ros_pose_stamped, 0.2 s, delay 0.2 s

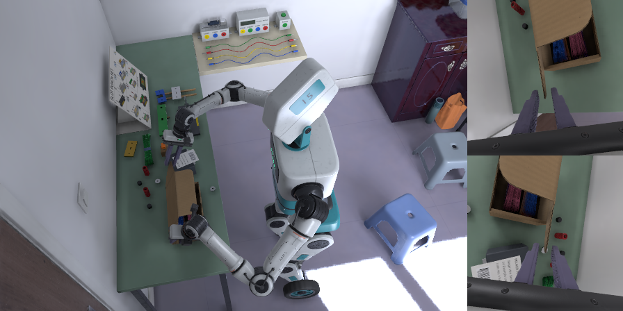R 588 -191 183, 39 27 -88, 90 8 43, 26. L 560 193 183, 42 -22 -88, -91 -5 -42, 26. Base. Camera 317 862 1673, -1 -58 -81, -100 8 -5
right_pose: {position: {x: 0.5875, y: -0.1911, z: 0.1829}, orientation: {x: 0.634, y: 0.733, z: 0.239, w: 0.062}}
right_gripper: {position: 0.0260}
left_pose: {position: {x: 0.5598, y: 0.1928, z: 0.1830}, orientation: {x: -0.686, y: 0.685, z: -0.233, w: 0.075}}
left_gripper: {position: 0.0261}
base: {forward: 0.0000, left: 0.0000, turn_left: 0.000}

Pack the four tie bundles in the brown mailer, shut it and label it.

right_pose: {position: {x: 0.5874, y: -0.1910, z: 0.1831}, orientation: {x: 0.634, y: 0.733, z: 0.239, w: 0.062}}
right_gripper: {position: 0.0000}
left_pose: {position: {x: 0.5597, y: 0.1930, z: 0.1833}, orientation: {x: -0.686, y: 0.685, z: -0.233, w: 0.075}}
left_gripper: {position: 0.0001}
